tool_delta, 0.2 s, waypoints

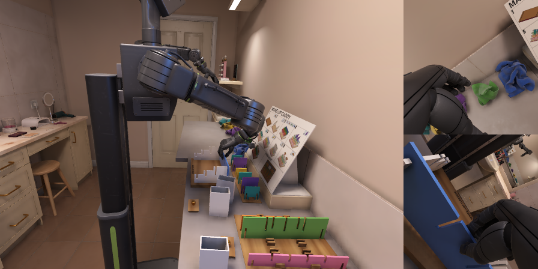R 131 403 914, -13 95 28, -99 -9 -13, 0, tips 12 33 104, 20 45 105, 5 44 105, -9 36 47, -18 35 43. L 53 80 1222, 0 100 0, -97 0 -23, 81, tips 13 10 103, 18 -89 104, 3 -89 105, -11 -90 102, -24 -88 86. Base. Camera 497, 1 30 95, 100 -4 0

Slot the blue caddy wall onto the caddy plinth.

R502500507500500500500t505530484i496484491m499485491r500500500l500500500 L499500500500500500500 B500500500
